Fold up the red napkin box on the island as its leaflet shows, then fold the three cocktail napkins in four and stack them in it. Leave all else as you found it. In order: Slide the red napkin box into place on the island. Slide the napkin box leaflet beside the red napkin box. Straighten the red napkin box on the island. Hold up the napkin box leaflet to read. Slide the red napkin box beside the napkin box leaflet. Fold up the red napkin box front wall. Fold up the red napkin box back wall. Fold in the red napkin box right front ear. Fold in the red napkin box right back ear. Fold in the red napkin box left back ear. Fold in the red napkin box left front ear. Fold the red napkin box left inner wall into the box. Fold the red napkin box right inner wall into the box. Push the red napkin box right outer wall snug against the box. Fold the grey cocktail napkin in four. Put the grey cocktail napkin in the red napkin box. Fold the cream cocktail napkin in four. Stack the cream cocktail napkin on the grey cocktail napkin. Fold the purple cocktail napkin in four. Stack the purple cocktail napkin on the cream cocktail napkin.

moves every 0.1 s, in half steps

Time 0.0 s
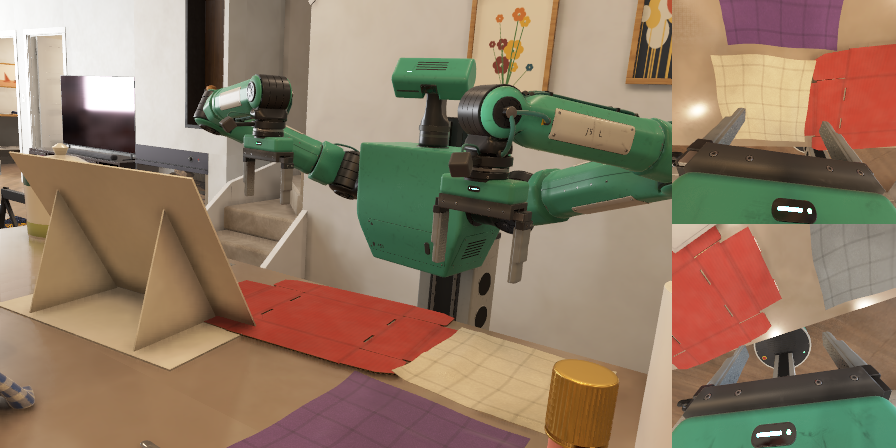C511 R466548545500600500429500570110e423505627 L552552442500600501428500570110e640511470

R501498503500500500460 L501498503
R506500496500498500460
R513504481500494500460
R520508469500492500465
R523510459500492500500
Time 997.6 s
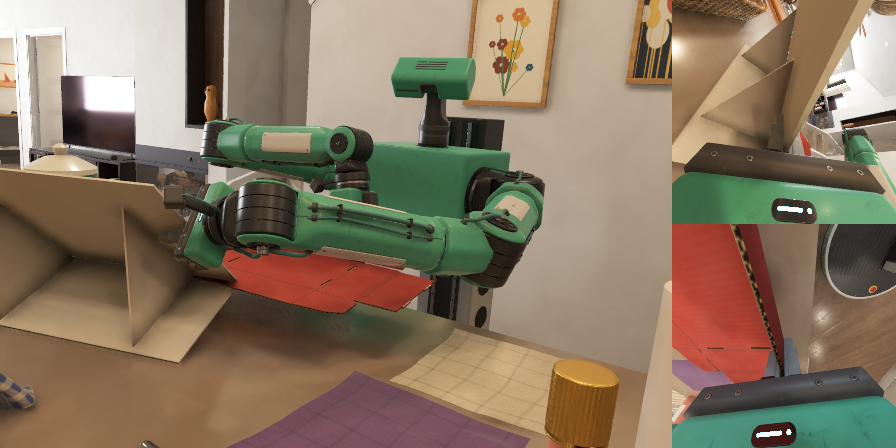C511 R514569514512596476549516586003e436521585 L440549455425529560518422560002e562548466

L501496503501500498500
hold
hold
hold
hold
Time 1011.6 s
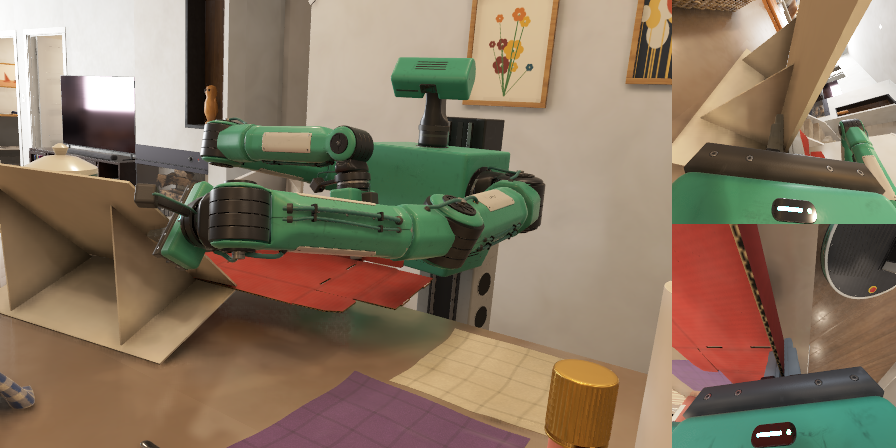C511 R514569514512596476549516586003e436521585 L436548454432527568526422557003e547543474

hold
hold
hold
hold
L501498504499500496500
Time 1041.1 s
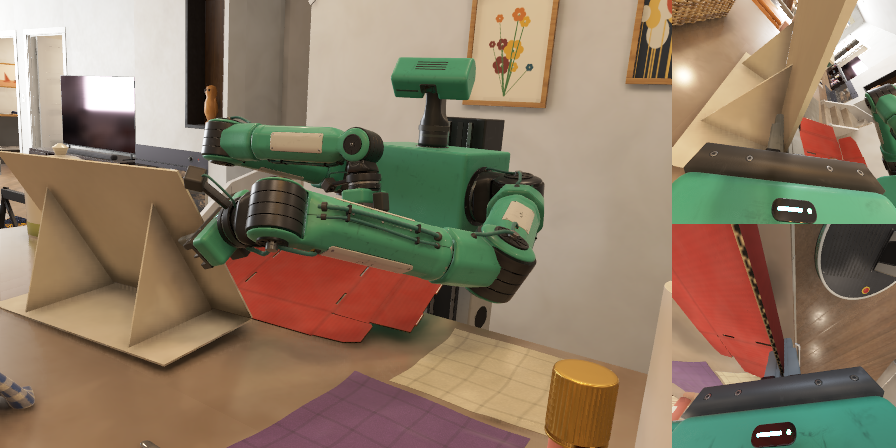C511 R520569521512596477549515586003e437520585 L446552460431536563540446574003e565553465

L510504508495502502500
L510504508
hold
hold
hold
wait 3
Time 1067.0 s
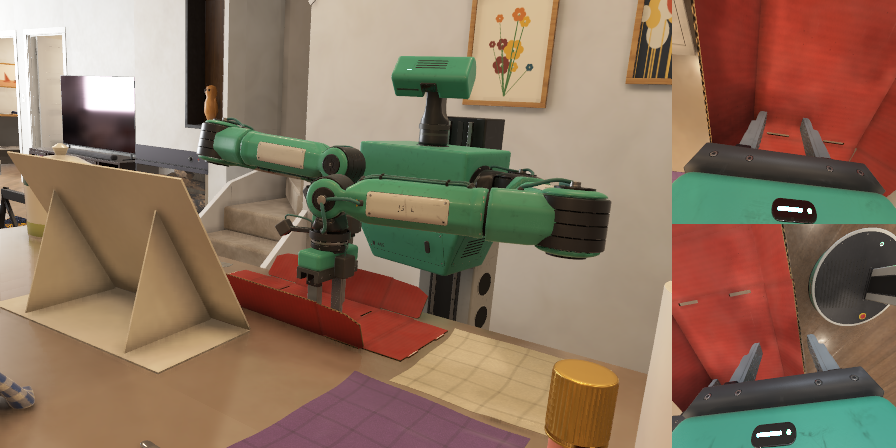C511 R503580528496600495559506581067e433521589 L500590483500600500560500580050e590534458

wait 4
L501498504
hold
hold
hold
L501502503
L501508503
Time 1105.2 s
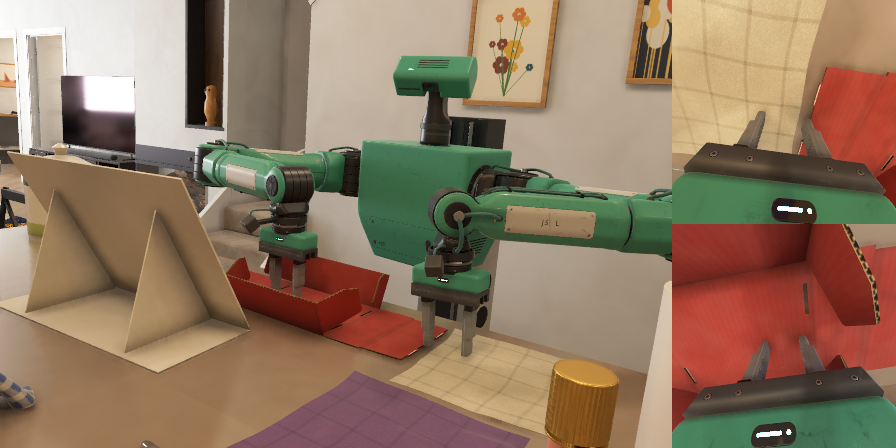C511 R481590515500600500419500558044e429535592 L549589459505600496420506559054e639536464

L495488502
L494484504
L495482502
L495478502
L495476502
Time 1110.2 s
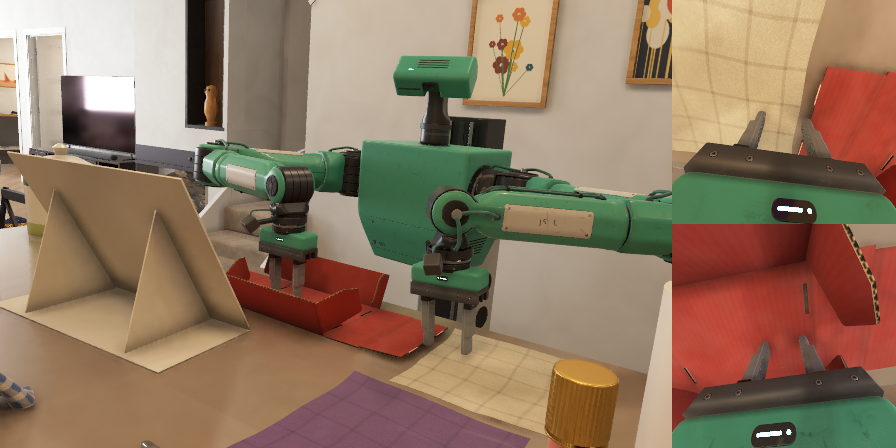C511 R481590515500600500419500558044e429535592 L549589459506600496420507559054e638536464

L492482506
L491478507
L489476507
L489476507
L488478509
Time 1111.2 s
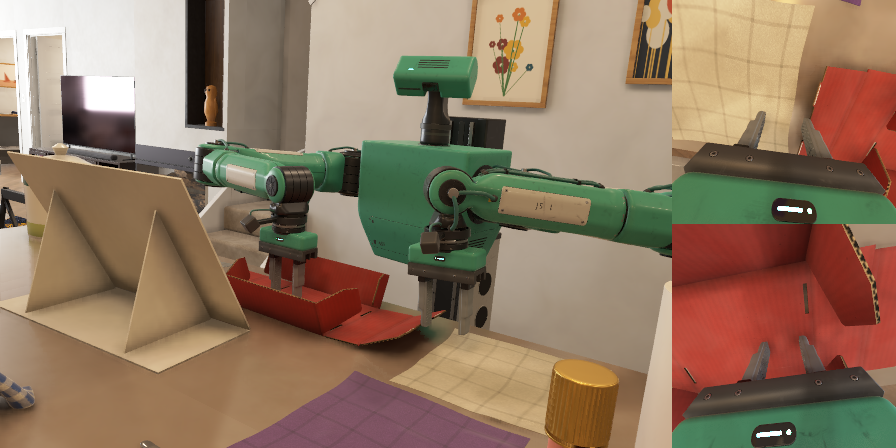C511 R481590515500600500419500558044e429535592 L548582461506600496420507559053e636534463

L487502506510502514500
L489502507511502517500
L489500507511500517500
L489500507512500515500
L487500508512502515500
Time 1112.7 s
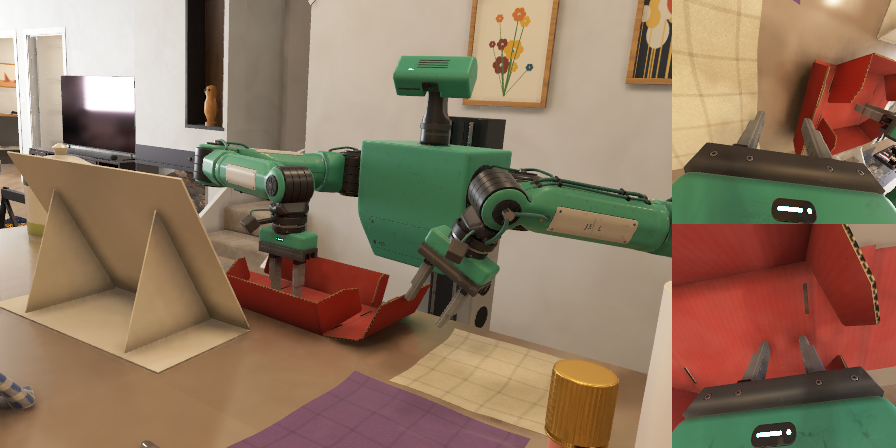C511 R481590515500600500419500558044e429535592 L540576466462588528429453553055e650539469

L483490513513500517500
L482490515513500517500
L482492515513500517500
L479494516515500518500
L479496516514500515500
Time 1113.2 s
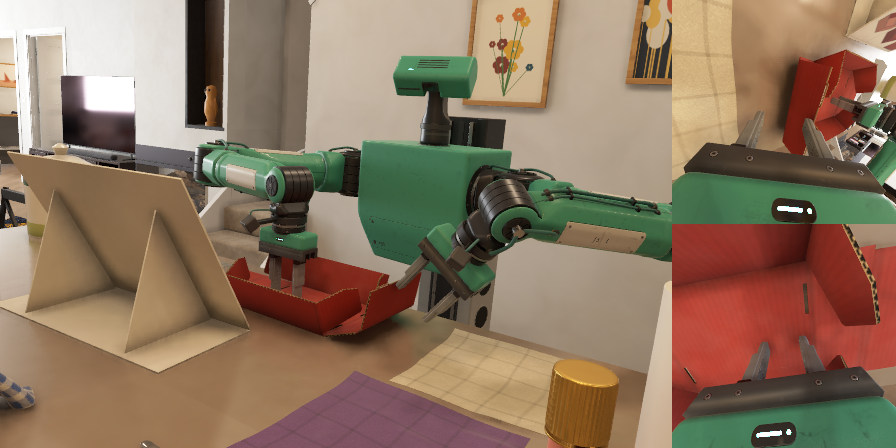C511 R481590515500600500419500558044e429535592 L535574470449577538438436546058e652541471

L479498516512502515503
L480498514512502515500
L482500515512500515504
L482500515510500512500
L483500513509500512500
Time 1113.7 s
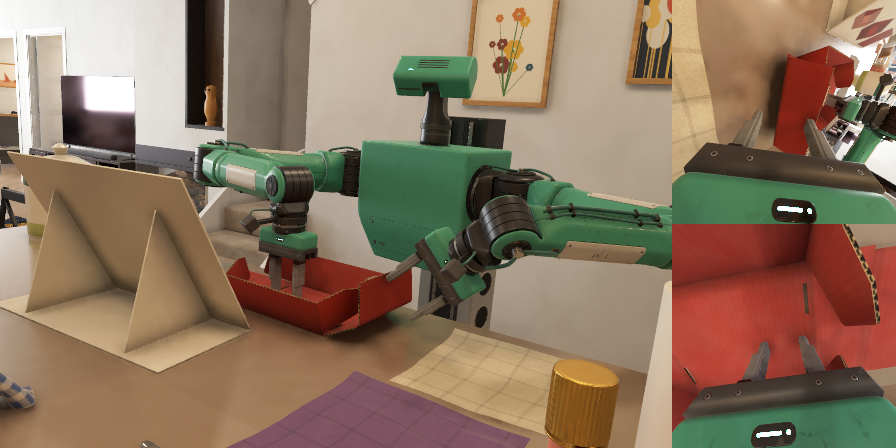C511 R481590515500600500419500558044e429535592 L531574473439566545447425539062e653543471

hold
hold
hold
L492504506506500506500e501496498
L488506510512500513500
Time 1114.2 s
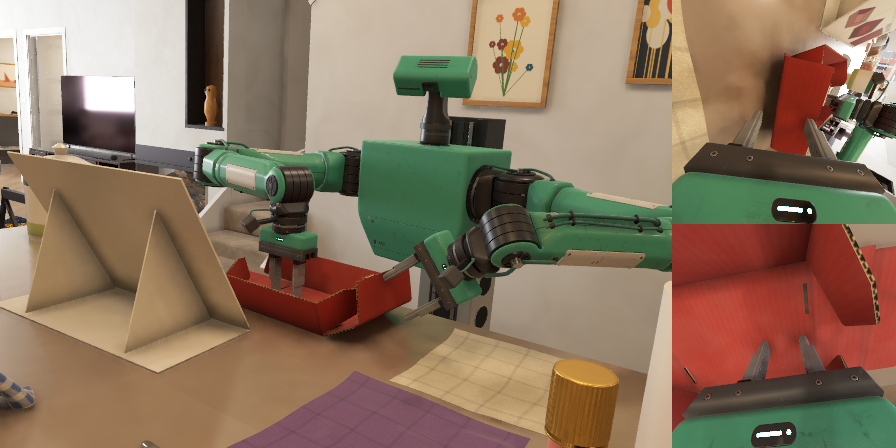C511 R481590515500600500419500558044e429535592 L529574474436560548452420536062e654543471

L486506510514500515500
L485508512511500517500
L483508511511500517500
L483506511512502515500
L483506513512502515500
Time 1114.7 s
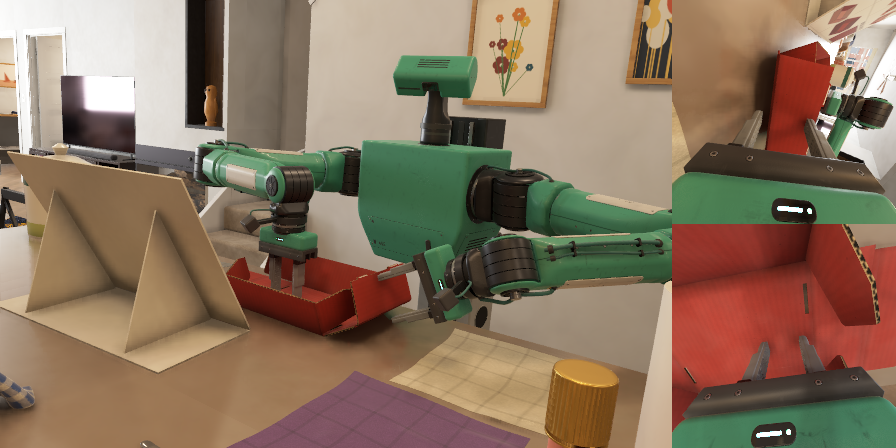C511 R481590515500600500419500558044e429535592 L526576477428544554465410526063e654545472

L482504515512500515500
L482504515510500512500
L482502515509500512497
L482498515506500508500
L482496515
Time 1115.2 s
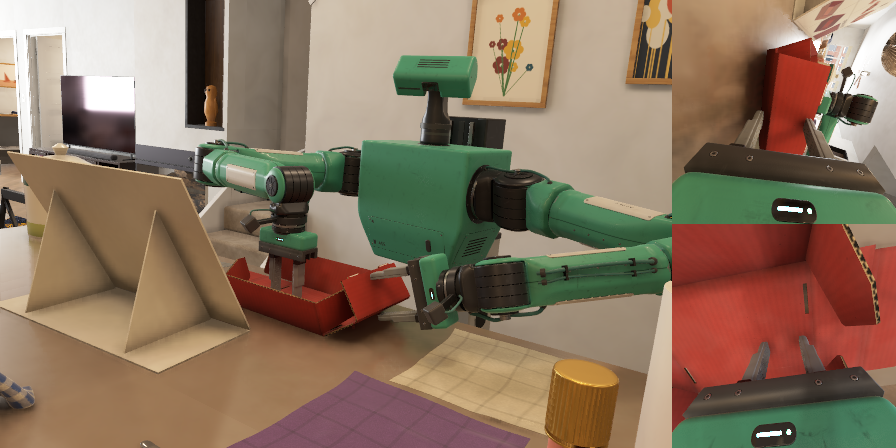C511 R481590515500600500419500558044e429535592 L522576480424532556475405519060e653548471

L483494513497500497500
L485492512494500492496
L488492510492500487500
L488494509488502485500
L488496509488502485500
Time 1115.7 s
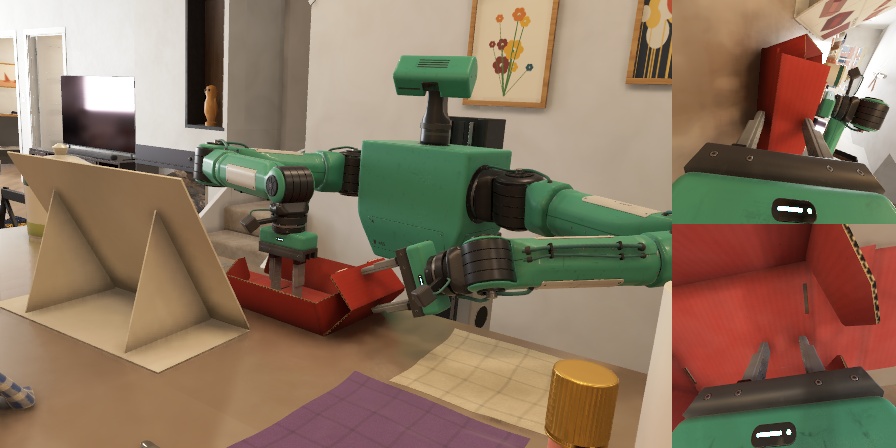C511 R481590515500600500419500558044e429535592 L518574482427542554466409525057e649546469

L488496509488500485500
L488498509489500483500
L488498509489500483500
L488500509488500485500
L489502507488500485500e479482488
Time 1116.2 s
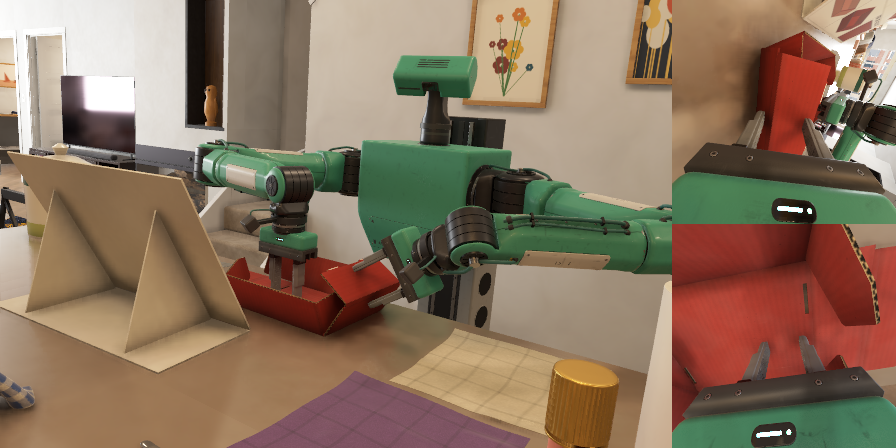C511 R481590515500600500419500558044e429535592 L516573484434557549454418534056e645543467

hold
L495502502497500497500
L497502501
hold
L497502501499500497500
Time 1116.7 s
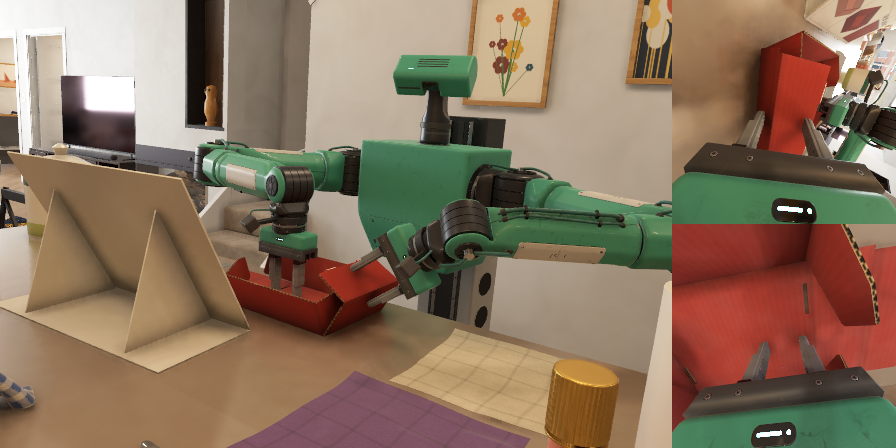C511 R481590515500600500419500558044e429535592 L516573484435560548452420536056e643542466

L495502502494500492500
L492504506490500486500
L489504507489500483500
L489504507487500483500
L487506506485500482500
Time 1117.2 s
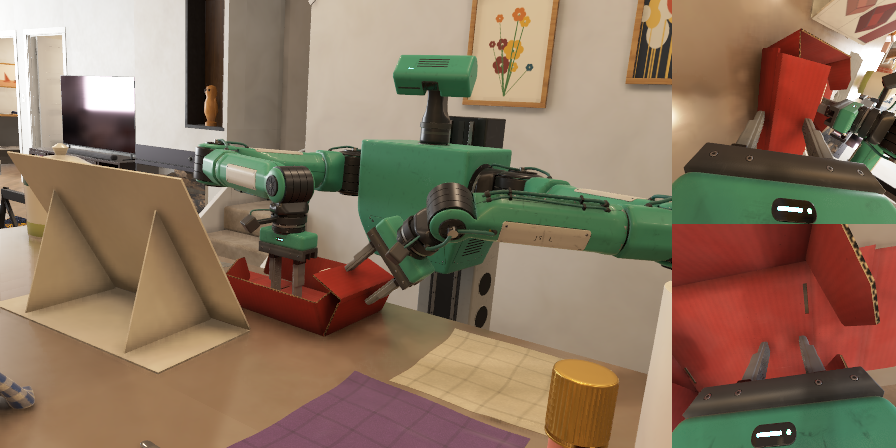C511 R481590515500600500419500558044e429535592 L514573486443571542443430542057e638539464

L487506508486500480500
L489508507487500478500
L489510507485500478500
L490512505483500477500e453470490
L492514506483500477497
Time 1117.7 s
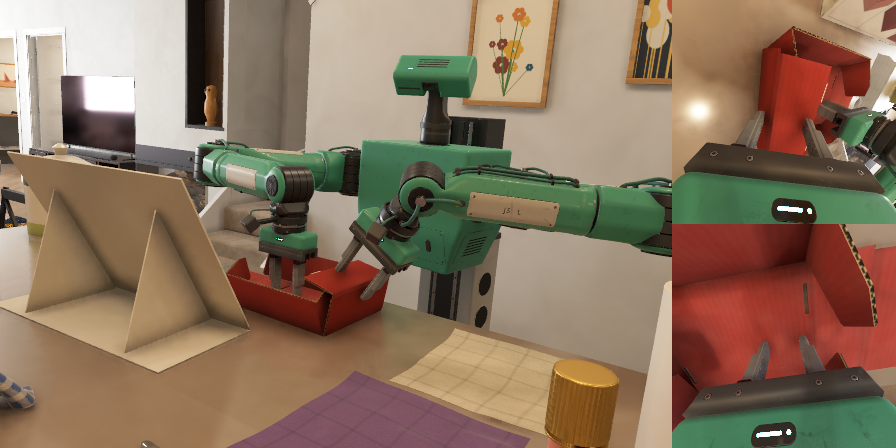C511 R481590515500600500419500558044e429535592 L511573488457585532432447551057e627533461

L492516504483500477500
L495520502482500474500
L495522502482500474500
L497526501482500472500
L498526499480500472506
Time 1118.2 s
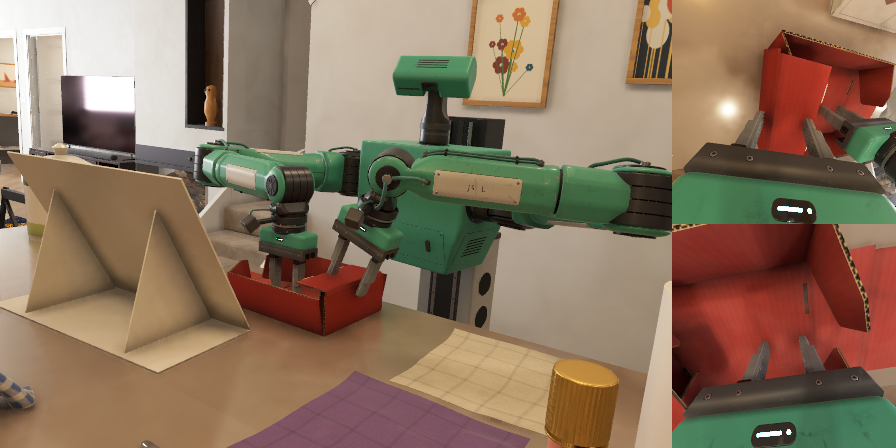C511 R481590515500600500419500558044e429535592 L508574490473594520424467556057e614526459

L501528498480500472500
L504526495486500480500
hold
hold
L506522494501500496500
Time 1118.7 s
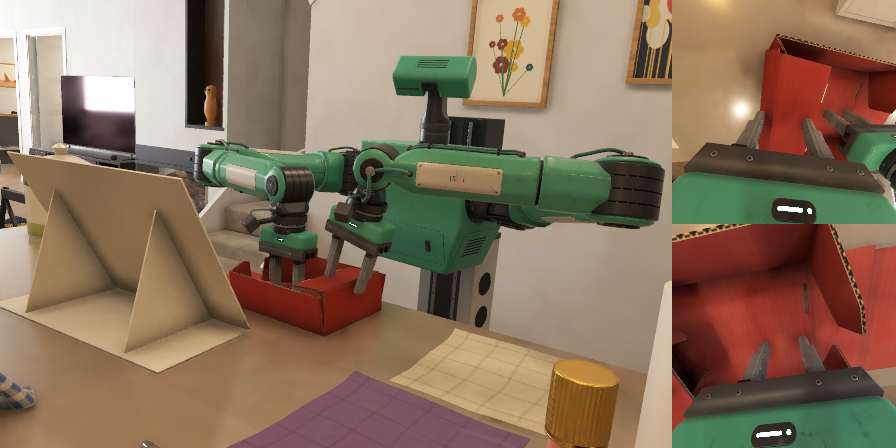C511 R481590515500600499419500558044e429535592 L507575490480597514422475558056e608523459

L506520494504500501500
L506516494507500505500e517510500
L504512495506498506509e519508500
L504508495508498507500
R499528502 L503504497507500509500
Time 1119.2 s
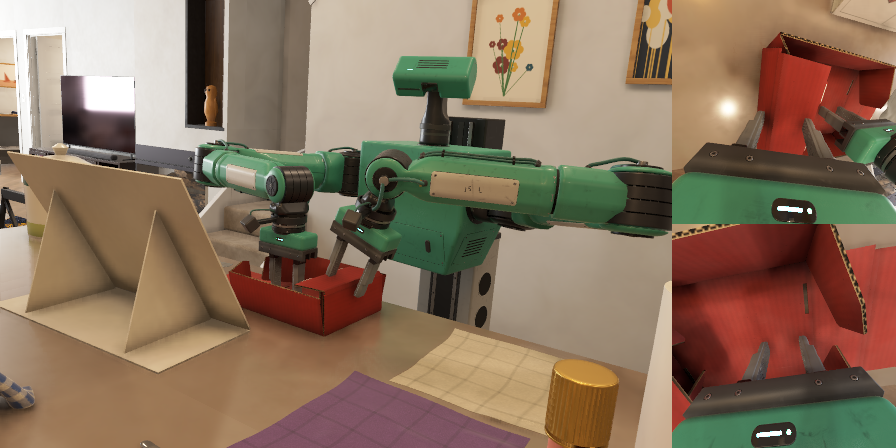C511 R481590515500600500419500558044e429535592 L508575490471593522425464555056e613526459

L501500496509500510500
L499498497509500510510
L498496499509498512500
L497494501509498512500
L497496501506500506500
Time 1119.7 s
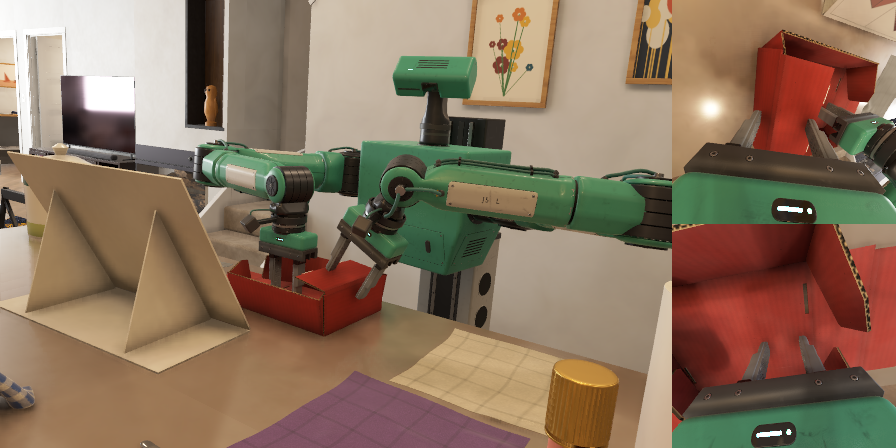C511 R481590515500600500419500558044e429535592 L508574490462588529429452551066e620530459

hold
R499530502 L497500501500500500490
hold
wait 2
L499504502499500497500
L500506500495500496500
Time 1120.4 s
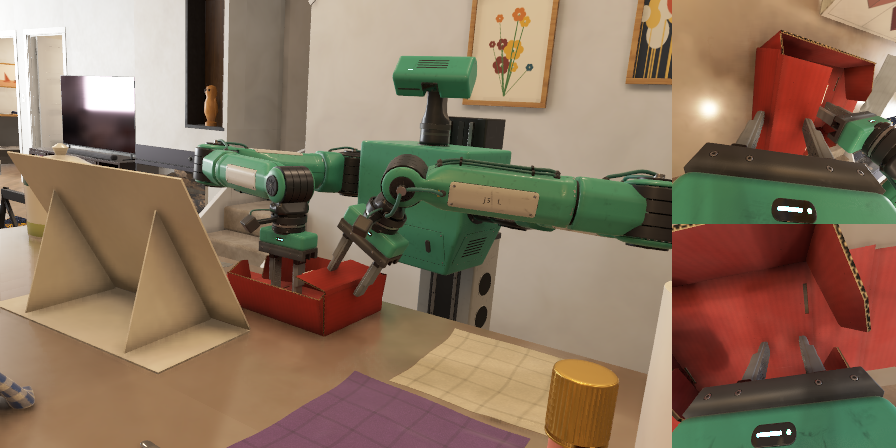C511 R481590515500600500419500558044e429535592 L508573490462588529429452551057e620530459

L502508501492500493500
L502508501491500490500
L502510501491500488500
L502512501494502487500
L502514501494502487500
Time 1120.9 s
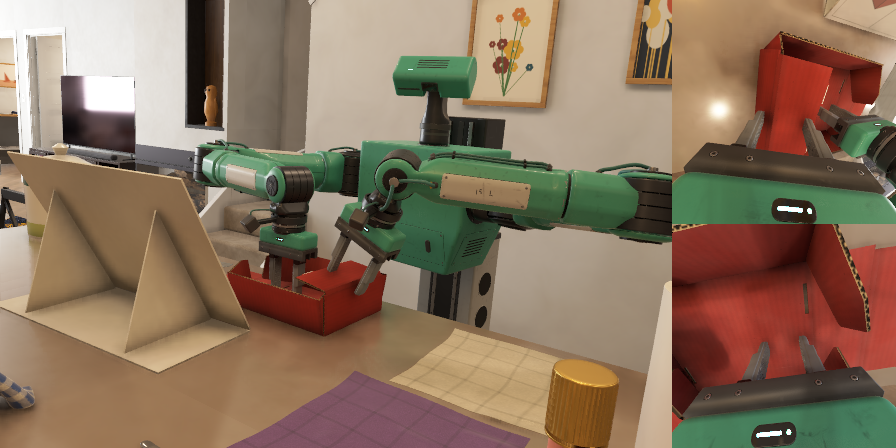C511 R481590515500600500419500558044e429535592 L508573489467591524426459554058e617528459

L498500499500500500500
hold
hold
hold
hold
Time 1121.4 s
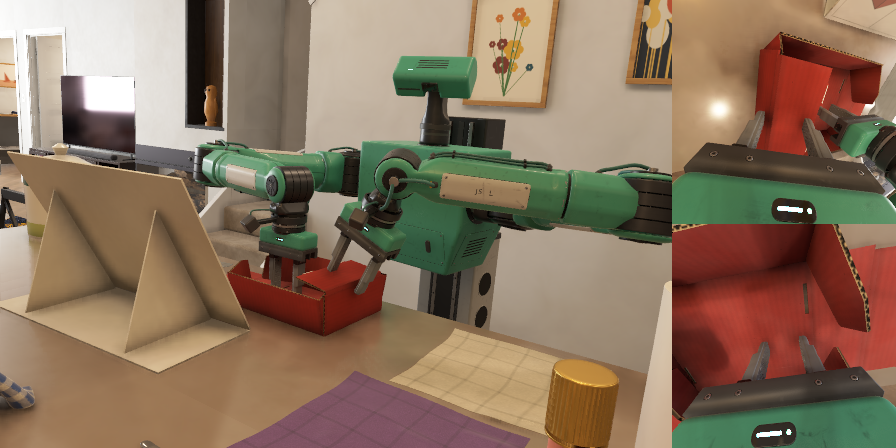C511 R481590515500600500419500558044e429535592 L508573489467591524427459554056e617528459

hold
R499524502
R499518502 L499504502
R499510502
R499502502500502500500 L500504500
R500494500500514500500 L500506500
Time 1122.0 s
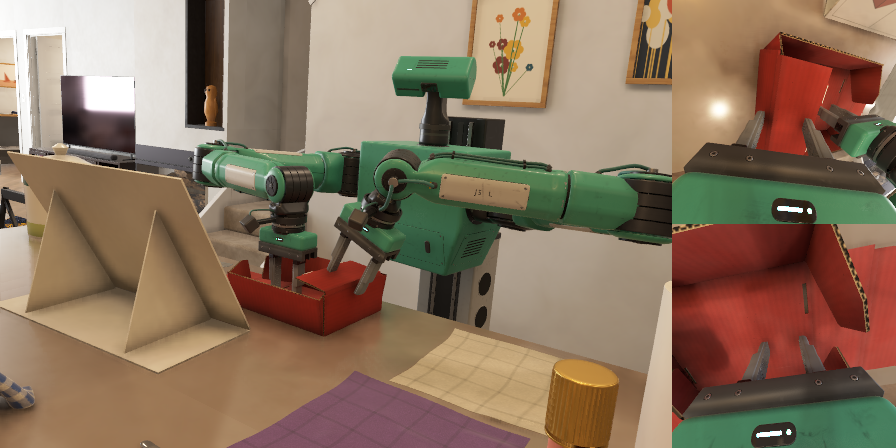C511 R480590515500600500420500560044e429535592 L508573489467591525427458554057e617528459

R500486500500526500500
R499478502500532500500
R499476502500534500500
R499476502498532499500
R499476502498532499500
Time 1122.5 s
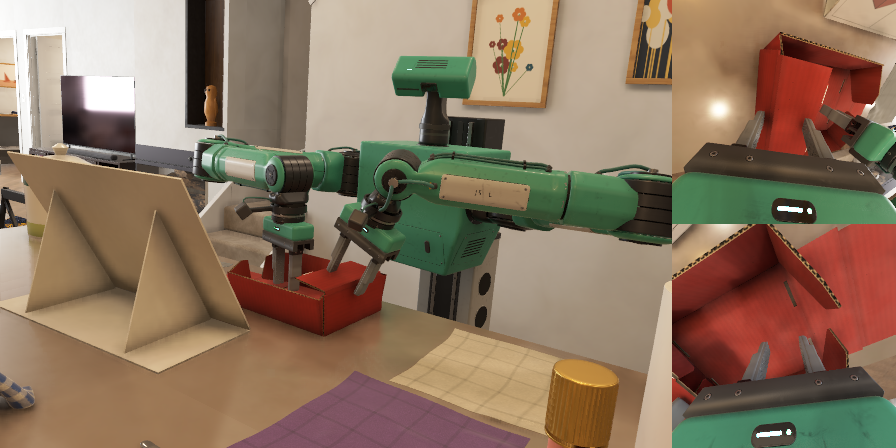C511 R480584515500600500441500580044e429532592 L508573489466591525427458554057e617528459

R499474502500532500500
R499474502500532500500
R499474502500532500500
R497474501500532500500
R497474501500532500500
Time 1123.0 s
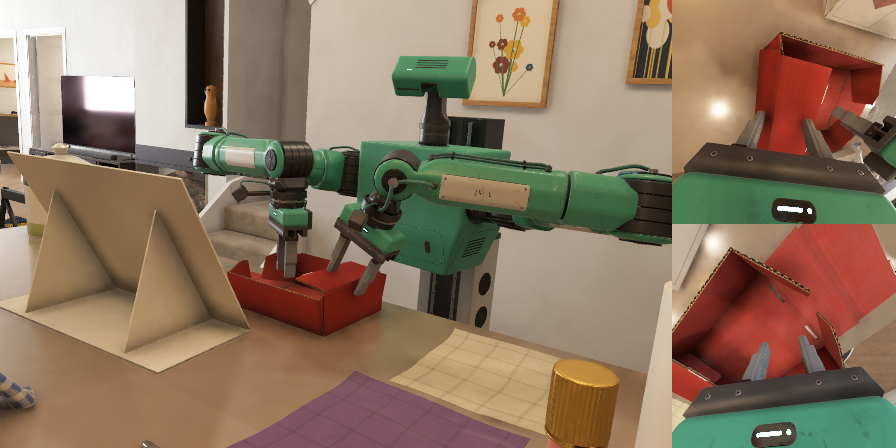C511 R480577515500600500467500595044e429528592 L508573489466591525427458554057e617528459

R495474502500534500500
R494474504500532500500
R494474504500532500512
R492476506500532500500
R487478508500532500520
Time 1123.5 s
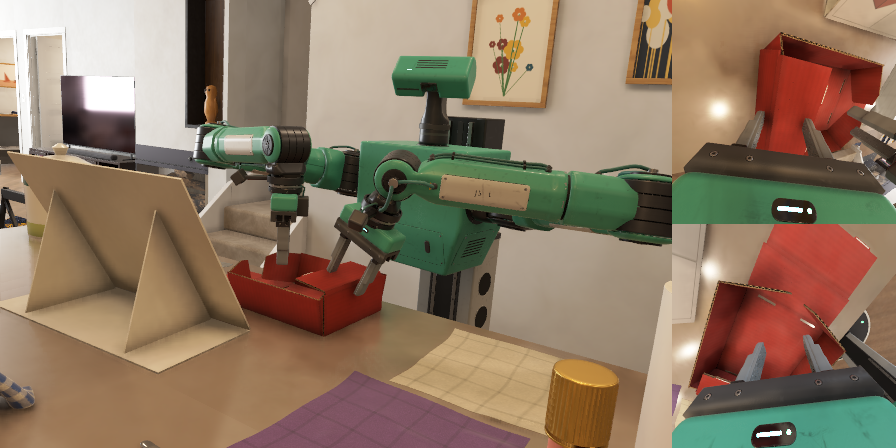C511 R478571515500600500497500600065e429524594 L508573489466591525427458554057e617528459

R484480509500532500500
R483482511500532500511
R481488512500532500500e494484517
R480492514500532500511e495486515
R480494514500532500500e492496516
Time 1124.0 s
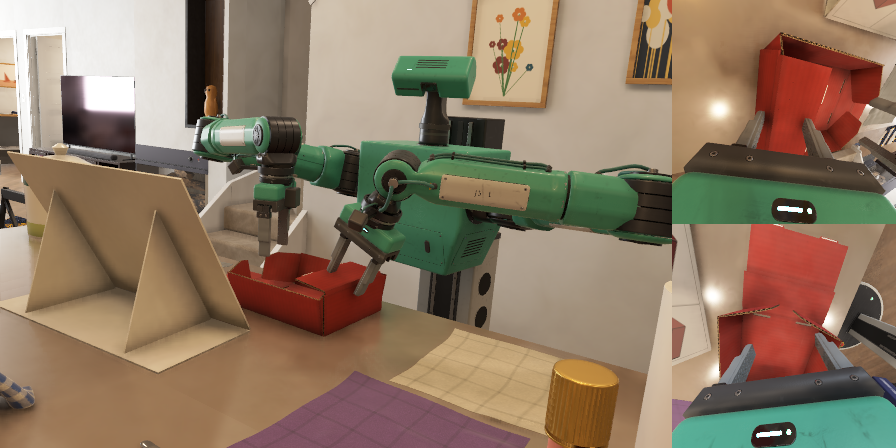C511 R473567518500600500527500596089e428520598 L508573489466591525427458554057e617528459

R481498512500532500511
R481500512500532500500
R485504514500532500500
R485506512500534500500
R486508510500530500500
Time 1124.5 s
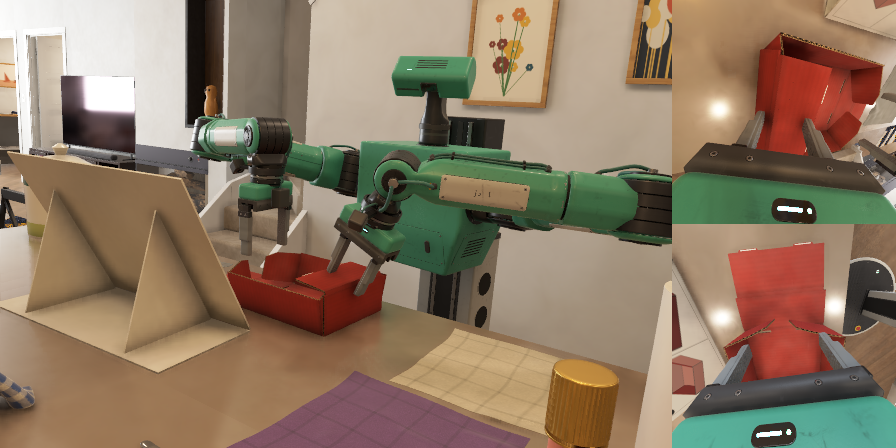C511 R469568520500600500555499583100e426520602 L508574489467591525427458554057e617528459

R488508509500518500500
R490506509500506500500
hold
R499500504
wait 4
R501498504
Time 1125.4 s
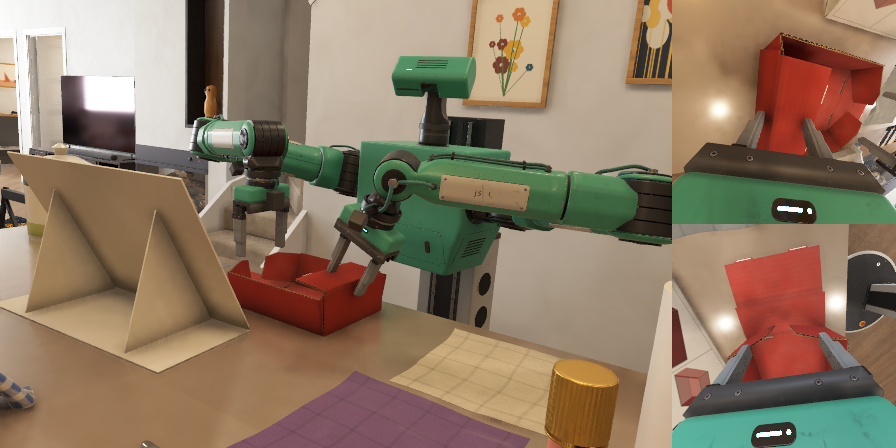C511 R467570522500600501559499581100e425521604 L508574489467591525427459554057e617528459

hold
hold
hold
R499502504
R497508503497500501500
R497510503
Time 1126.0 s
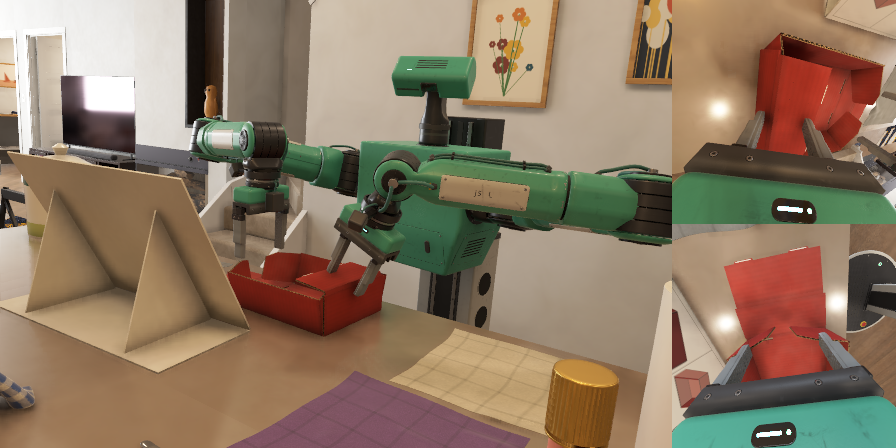C511 R467571522500600500559500581100e424521605 L508574489467591525427459554057e617528459

R499510504
R501506503
R501504503500500500494
R499504502
R499506502500500500493
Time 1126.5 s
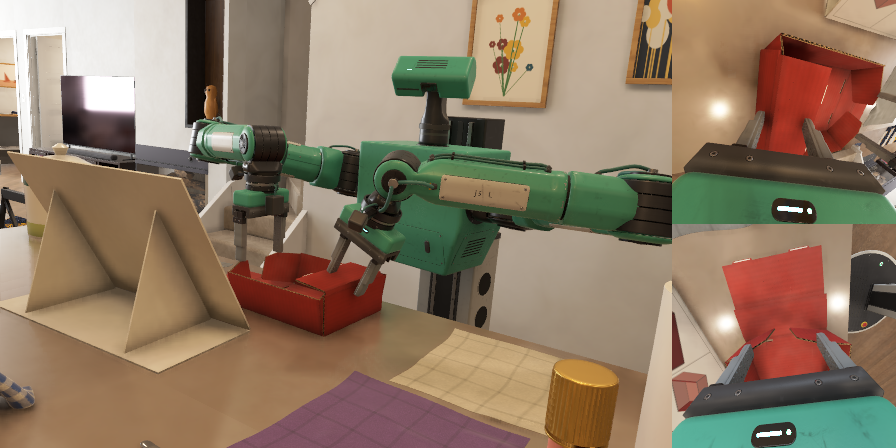C511 R466572522500600500559500581087e424522605 L508574489467591524427459554056e617528459

R499508502
R501508503500500500491
R501510503
R501508503500500500493
R501510503
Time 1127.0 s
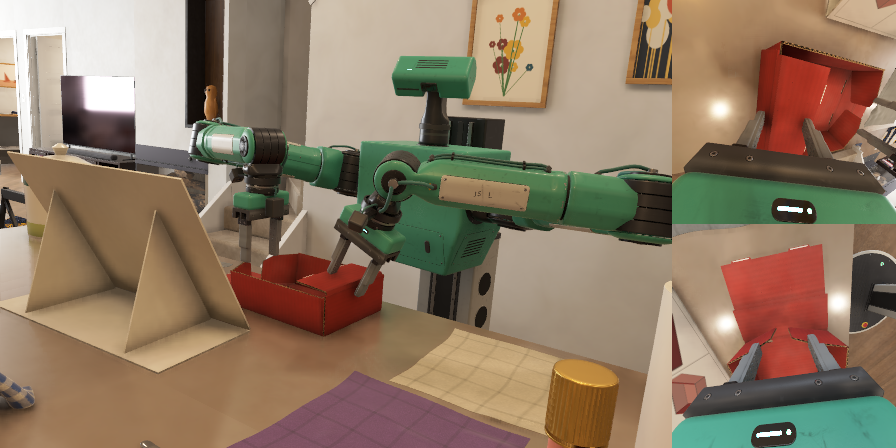C511 R467573522500600500559500581068e424523605 L508574489467591524426459554056e617528459

R499510502500500500496
hold
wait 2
R501510503
R501510503500500500495
hold
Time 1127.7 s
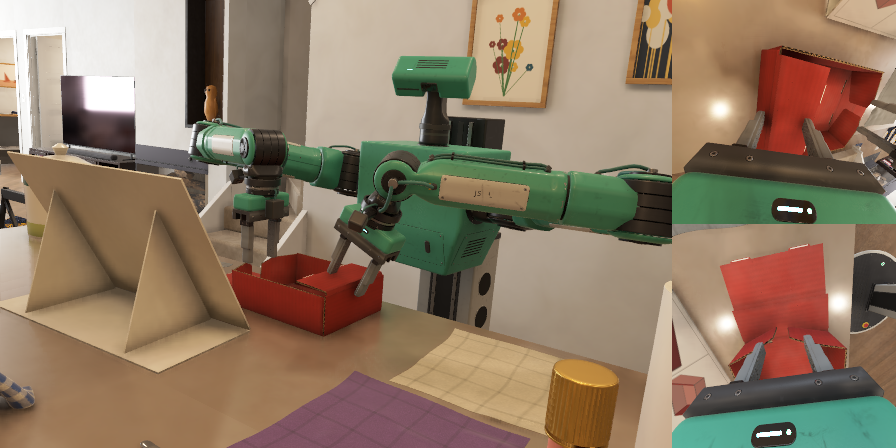C511 R466574522499600499559501581057e424523605 L508574489467591524426459554056e617528459

R501508503501500498495
R501510503
R502508505500500500495
hold
hold
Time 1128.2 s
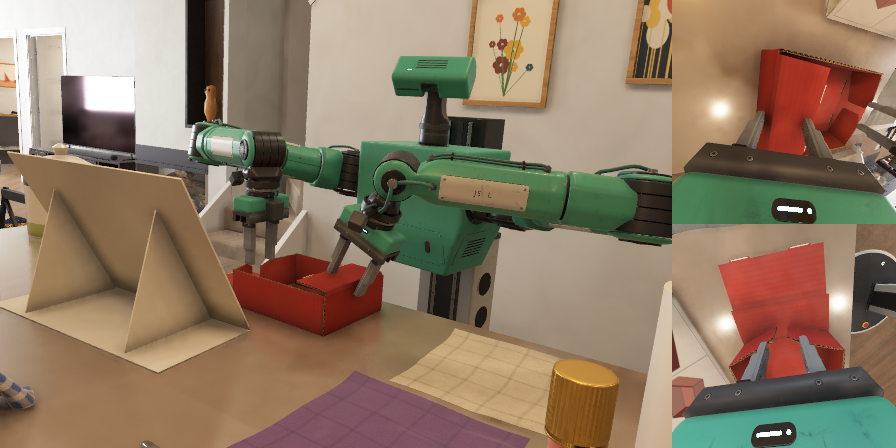C511 R467575522500600500559500581045e424523605 L508574489467591524426459554056e617528459

hold
L501500504498500499500
L501502504496500494500
L502504505494500492500
L501504504493500491500
L501506504493500491500
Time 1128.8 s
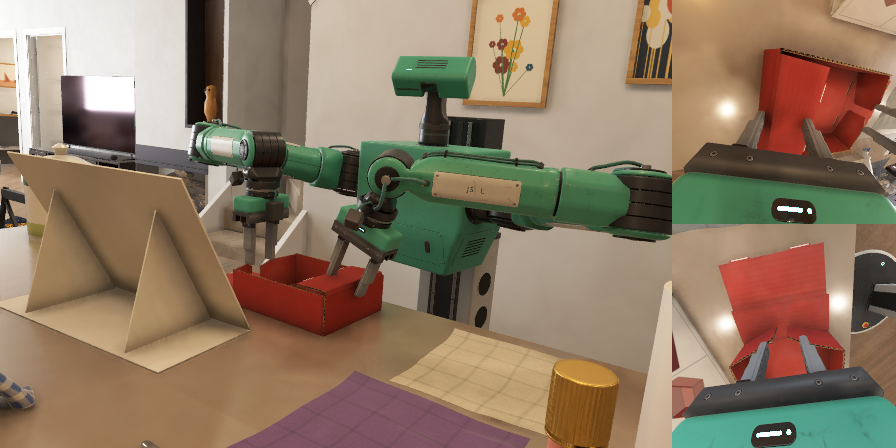C511 R466575522500600500559500581045e424523605 L508575489472594520424465556056e615527459

L501506503494500492500
L501506503494500492497
L501504503493500491500
L501506503493500491500
L501506503494500494500
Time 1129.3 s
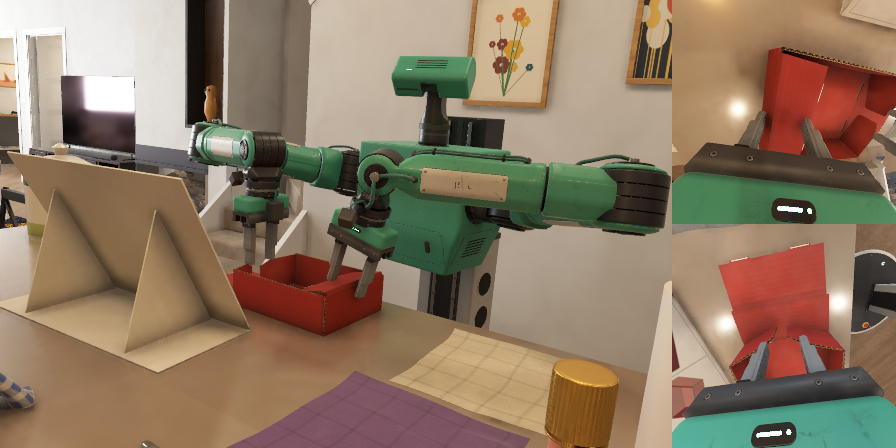C511 R466575522500600500559501581045e424523605 L508576489479597515422474557053e610525459

L502506501496500494500
L502506501494500494500
L499508502494500494496
L499508502496500494500
L502508501496500494497
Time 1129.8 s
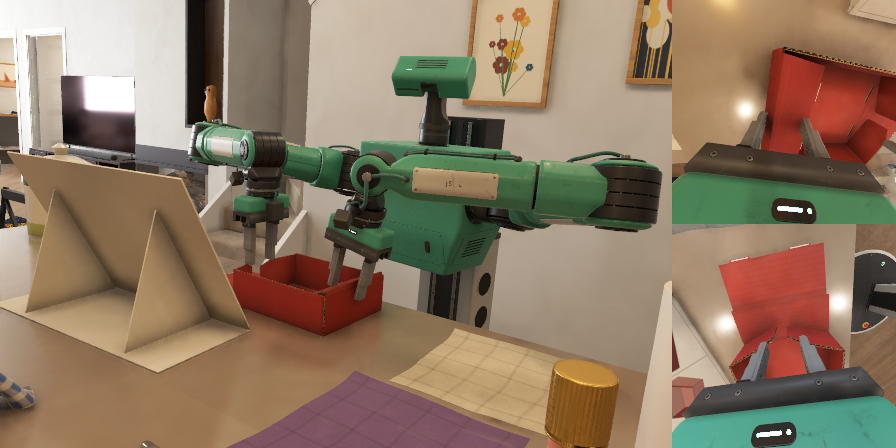C511 R467575522500600500559501581045e424523605 L509578489484598511421481558048e607523459

L502508501496500494500
L502508501496500494497
L502508501496500494500
L502510501498500495497
L502510501498500495500
